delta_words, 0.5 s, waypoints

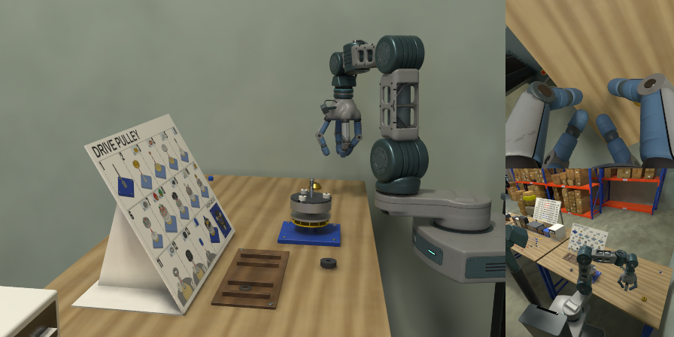R 274 318 1791, 1 100 0, -5 0 100, 33, tips 0 -26 158, 45 0 158, 0 26 157, -16 0 158. Base. Camera 473, 0 21 98, 100 -1 0

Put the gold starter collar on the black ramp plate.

R left 12 down 31 away 30 ccw 39 open 1t500500500i500500500m500500500r500500500 B500500500
